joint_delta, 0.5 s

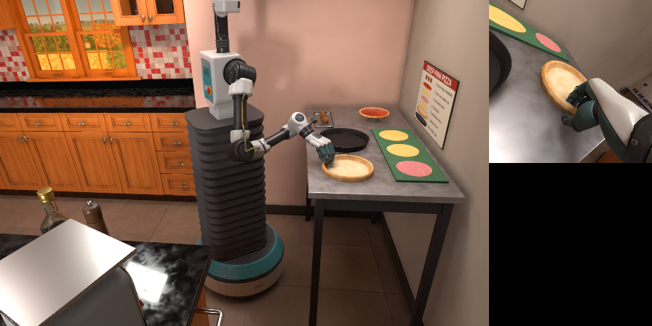R joints -22 25 124 -31 -88 79, 301 -441 21, 14 -28 -95, 35 -88 31, 22, tips 15 29 124, 21 65 125, 4 66 125, -12 68 122, -27 69 109. Torso joints 400. Base. Camera -556 -1580 740, 33 83 -46, 92 -39 -5

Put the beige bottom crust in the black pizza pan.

R500498498497502499489t500504500i500492500m500496500r500500500l500490500 B500500500
